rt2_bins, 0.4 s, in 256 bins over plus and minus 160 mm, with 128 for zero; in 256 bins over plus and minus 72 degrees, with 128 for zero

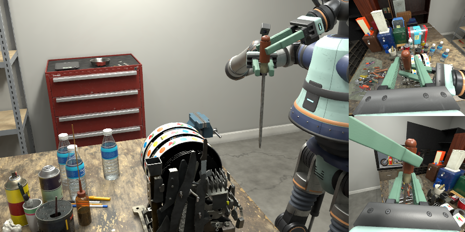R 487 262 1322, 43 90 -5, 90 -43 -1, 22. L 479 248 1378, 92 -4 -39, -6 -100 -2, 40. Camera 941 1044 1540, -25 -90 -35, -96 28 -2

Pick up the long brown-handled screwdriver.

0 128 128 128 128 128 128 255 135 124 125 129 136 100 128
